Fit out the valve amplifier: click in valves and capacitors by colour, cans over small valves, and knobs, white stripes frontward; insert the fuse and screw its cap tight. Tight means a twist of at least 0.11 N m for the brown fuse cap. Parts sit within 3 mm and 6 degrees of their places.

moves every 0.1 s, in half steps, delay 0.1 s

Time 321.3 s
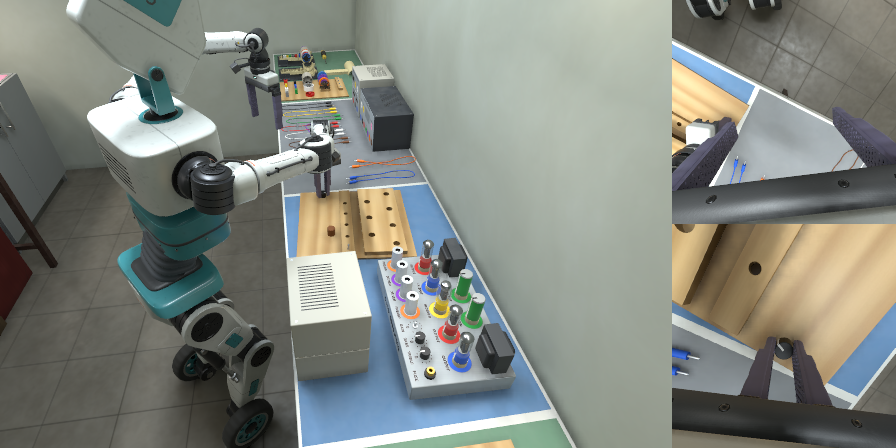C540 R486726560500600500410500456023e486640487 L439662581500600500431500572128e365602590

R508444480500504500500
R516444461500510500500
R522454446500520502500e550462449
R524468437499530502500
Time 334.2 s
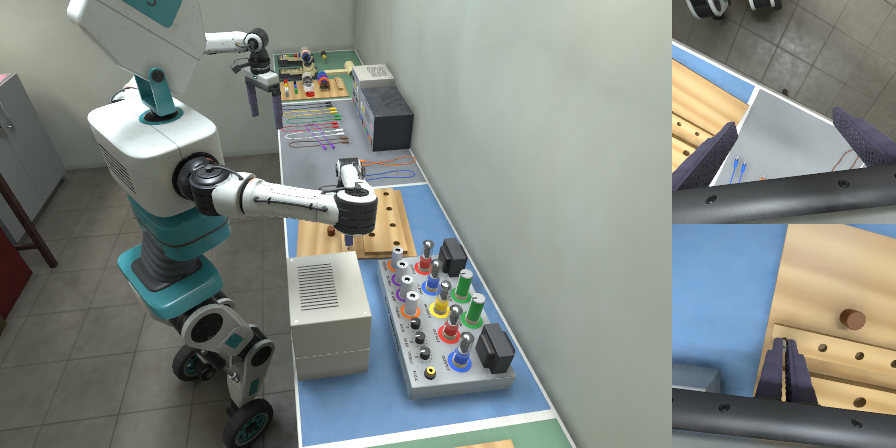C540 R508718485501600500489500599005e509629412 L439662581500600500431500572128e365602590

R518440463
R528450444
R536460428
R542468416
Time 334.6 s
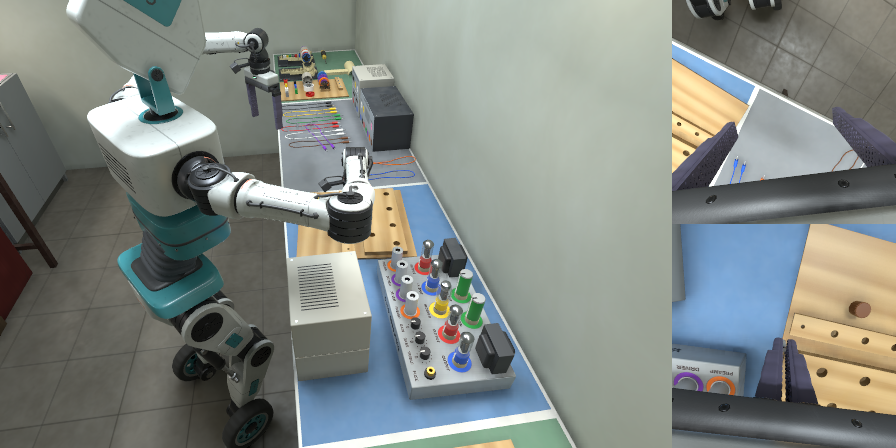C540 R513704475500600501489499599005e506625403 L439662581500600500431500572128e365602590

R546478407
R547484405
R547486405
R546486407
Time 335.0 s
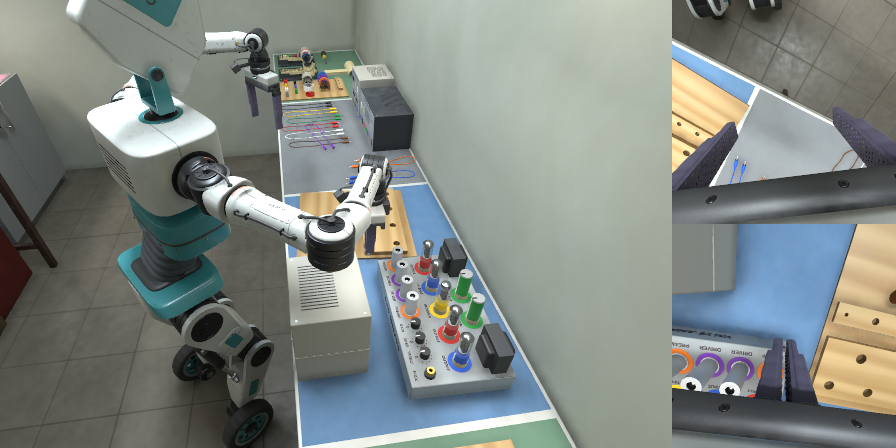C540 R523699455500600501489499599005e497626386 L439662581500600500431500572128e365602590

R543488414
R539490419
R535490420
R530488417
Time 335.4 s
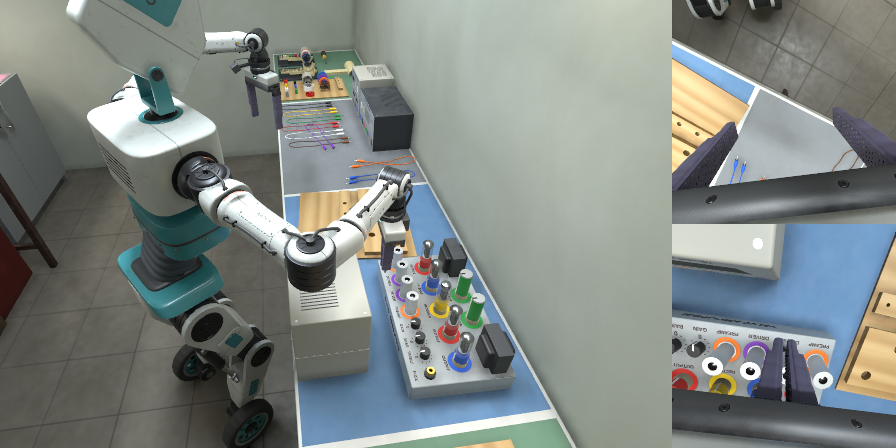C540 R532696436500600501489499599005e488628376 L439662581500600500431500572128e365602590

R528488409e463514472
R529488403
R528486399
R527486397
